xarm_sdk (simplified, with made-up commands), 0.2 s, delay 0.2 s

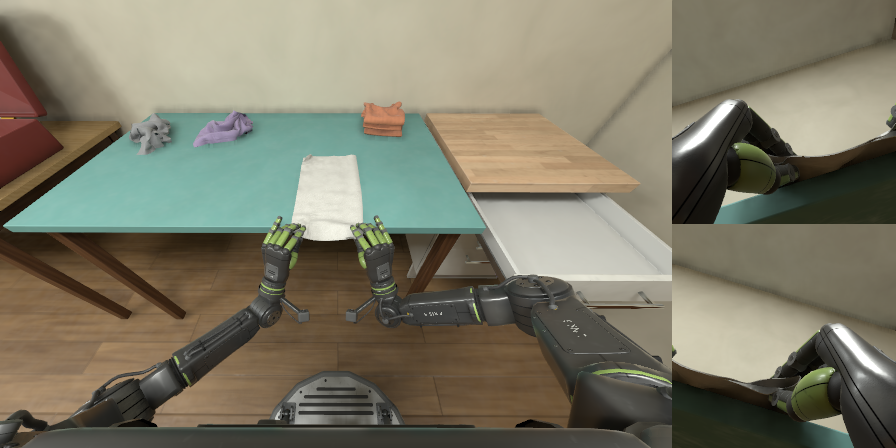R 470 -50 817, 89 42 17, -15 -7 99, 0, tips 15 37 125, 21 50 125, 4 49 126, -13 47 121, -28 90 109. L 470 91 814, 90 -42 16, 15 -6 -99, 0, tips 14 -37 126, 20 -50 125, 4 -50 127, -12 -47 122, -28 -90 109. Base. Head 0 48. Camera 100 0 1250, 67 0 -74, 0 -100 0
right.set_servo_cartesian([469.7, -50.2, 817.2, 80.4, -0.1, 115.0])
right.set_gripper_position(0)
right.move_thumb(15.4, 36.8, 124.9)
right.move_index(21.3, 49.8, 125.5)
right.move_middle(4.2, 49.0, 126.4)
right.move_ring(-12.5, 46.6, 121.4)
right.move_little(-28.0, 90.2, 108.9)
left.set_servo_cartesian([470.4, 90.8, 813.6, -80.8, 0.2, -114.9])
left.set_gripper_position(0)
left.move_thumb(14.0, -36.7, 125.8)
left.move_index(20.1, -49.8, 125.4)
left.move_middle(4.1, -49.7, 126.5)
left.move_ring(-12.3, -46.6, 122.0)
left.move_little(-28.0, -90.3, 108.9)
base.move(0.0, 0.0, 0.0)
head.move(0.1, 47.9)

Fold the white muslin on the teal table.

right.set_servo_cartesian([469.1, -50.5, 815.9, 80.4, -0.1, 115.0])
right.move_thumb(17.1, 56.8, 117.6)
right.move_index(19.8, 37.7, 120.5)
right.move_middle(4.8, 41.7, 122.5)
right.move_ring(-12.6, 47.4, 121.2)
right.move_little(-27.5, 90.4, 109.0)
left.set_servo_cartesian([469.9, 91.1, 812.2, -80.8, 0.2, -114.9])
left.set_gripper_position(3)
left.move_thumb(16.5, -60.0, 117.3)
left.move_index(19.6, -38.9, 121.1)
left.move_middle(4.8, -42.1, 122.5)
left.move_ring(-12.3, -47.4, 122.0)
left.move_little(-27.4, -90.2, 108.9)
base.move(0.0, 0.1, 0.0)
